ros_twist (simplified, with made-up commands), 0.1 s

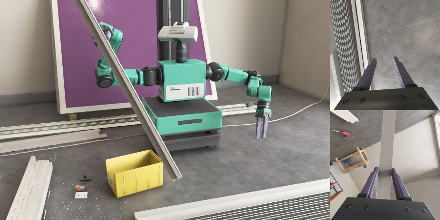R 507 -458 686, 99 -10 -10, 13 88 46, 38. L 457 295 177, 39 -26 -88, -91 0 -41, 50. Camera 1699 -517 791, -92 23 -31, 25 97 -2

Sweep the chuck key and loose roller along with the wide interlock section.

right_twist: {linear: {x: 0.146, y: 0.114, z: 0.004}, angular: {x: 0.39, y: -0.02, z: 0.15}}
right_gripper: {position: 0.029}
left_twist: {linear: {x: 0.000, y: 0.000, z: 0.000}, angular: {x: 0.00, y: 0.00, z: 0.00}}
left_gripper: {position: 0.050}
